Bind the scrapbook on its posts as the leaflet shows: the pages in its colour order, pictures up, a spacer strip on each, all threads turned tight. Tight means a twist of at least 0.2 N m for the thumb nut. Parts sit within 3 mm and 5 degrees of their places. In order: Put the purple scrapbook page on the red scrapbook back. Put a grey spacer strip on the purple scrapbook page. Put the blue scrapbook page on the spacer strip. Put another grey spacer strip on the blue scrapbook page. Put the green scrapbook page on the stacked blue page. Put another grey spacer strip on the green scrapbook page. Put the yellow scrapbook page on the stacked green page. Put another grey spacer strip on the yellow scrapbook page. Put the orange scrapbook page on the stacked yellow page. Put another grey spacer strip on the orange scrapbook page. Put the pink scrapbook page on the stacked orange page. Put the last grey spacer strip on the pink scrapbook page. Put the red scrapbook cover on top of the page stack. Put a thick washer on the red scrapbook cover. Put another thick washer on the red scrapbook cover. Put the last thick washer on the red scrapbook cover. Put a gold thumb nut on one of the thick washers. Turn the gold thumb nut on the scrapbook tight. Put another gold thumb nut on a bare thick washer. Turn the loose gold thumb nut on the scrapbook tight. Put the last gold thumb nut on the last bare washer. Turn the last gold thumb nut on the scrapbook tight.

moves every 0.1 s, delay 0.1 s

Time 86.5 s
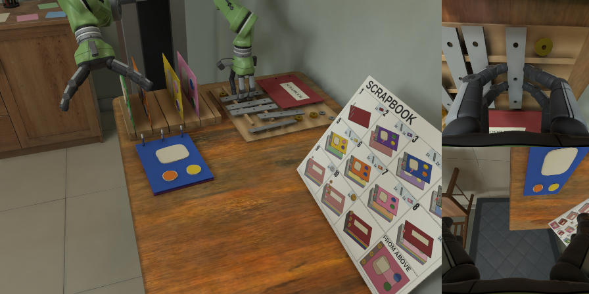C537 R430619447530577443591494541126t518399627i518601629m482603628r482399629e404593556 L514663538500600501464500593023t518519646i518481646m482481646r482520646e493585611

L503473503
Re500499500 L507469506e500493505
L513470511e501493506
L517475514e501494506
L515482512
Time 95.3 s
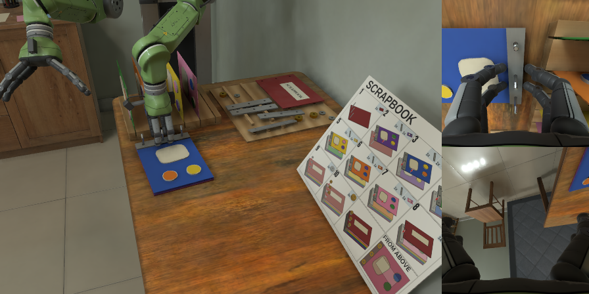C537 R389619450509577436600494507126t518399627i518601629m482603628r482399629e402592562 L454661472501600500464500593030t518523646i518477647m482477647r482523647e482573540

L498458501500502500500t500495500i500506500
L493452500501507500500r500495500
L487452498501513500500i500504499m500504499r500496499
L482453496501518499500t500494498i500509497m500510497r500491497
L480456496501519499500t500499500i500503499m500503499r500497499
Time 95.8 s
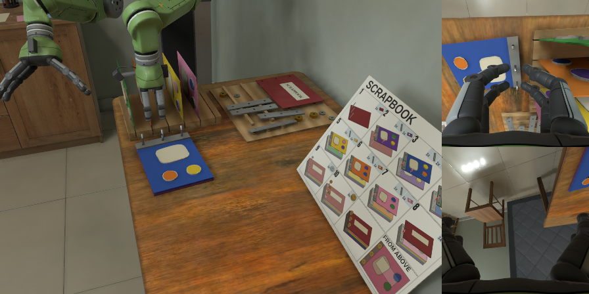C537 R389619450509577436600494507126t518399627i518601629m482603628r482399629e402592562 L450639471500600500476500597019t518518646i518483646m482483646r482517646e481567542

L480460497500519500500i500498501m500499501r500501501
L482465500500520500500
L484470504501520500500
L486475506501519500500i500499500
L487483510500519500500
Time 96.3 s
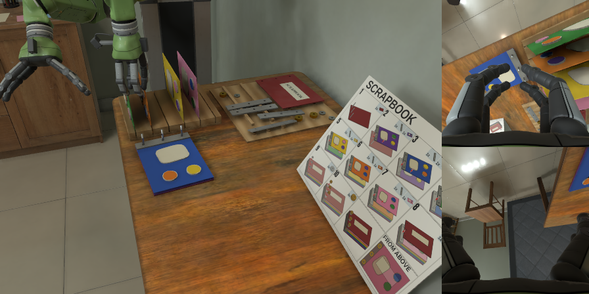C537 R389619450509577436600494507126t518399627i518601629m482603628r482399629e402592562 L440620470501600500512500599018t518517646i518483647m482483647r482517647e476556539

L489489513500519501500
L490494516501519501500
L491497517501520500500
L492498518500520500500
L492498518500519500500
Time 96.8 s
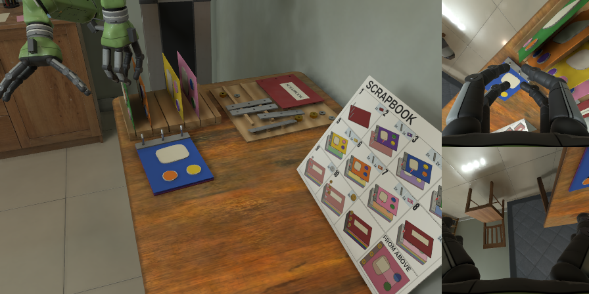C537 R389619450509577436600494507126t518399627i518601629m482603628r482399629e402592562 L433616478500600500549500587018t518517646i518483647m482483647r482517647e473557545

L492498518500519500500
L491498518500519500500
L492499519501519500500
L492498518501519500500
L492498517500519500500
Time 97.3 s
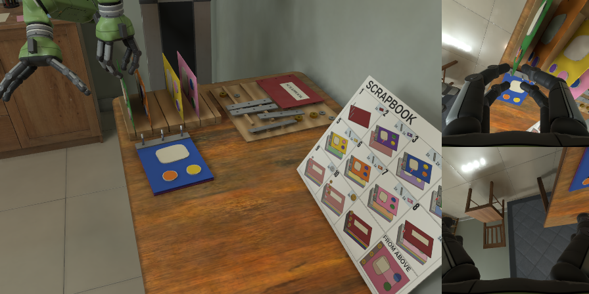C537 R389619450509577436600494507126t518399627i518601629m482603628r482399629e402592562 L428615487500600500576500565018t518517646i518483647m482483647r482517647e473560550

L492499518500519500500
L492498517500519500500
L493498516501517500500
L494502513501513500500
L496510508500508500500
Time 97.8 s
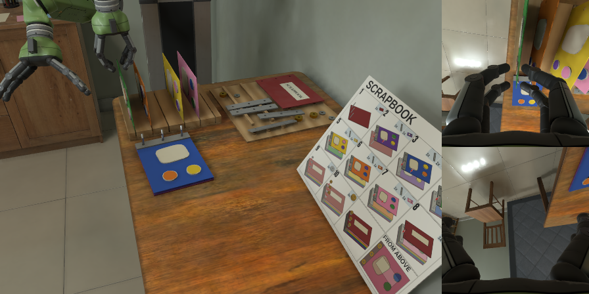C537 R389619450509577436600494507126t518399627i518601629m482603628r482399629e402592562 L424615494500600500592500540018t518517646i518483647m482483647r482517647e472562555

L499512504500504500500
L501506502
hold
hold
hold
L503505505500501500500
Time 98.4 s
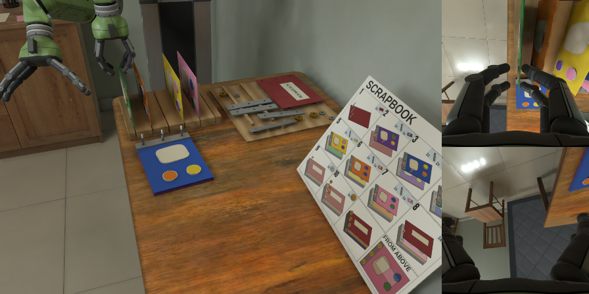C537 R389619450509577436600494507126t518399627i518601629m482603628r482399629e402592562 L423619496500600500594500534018t518517646i518483647m482483647r482517647e472564556

L505511508
L506516508500501501500
L504517506
L503517504
L501513503
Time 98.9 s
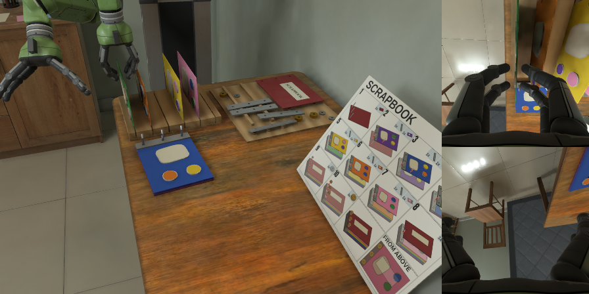C537 R389619450509577436600494507126t518399627i518601629m482603628r482399629e402592562 L425626498499600500594500533018t518517646i518483647m482483647r482517647e474569558

L501507501
hold
hold
Lt500498500i500503500m500503500r500497500
Lt500496500i500505500m500506500r500495500
Lt500496500r500495500
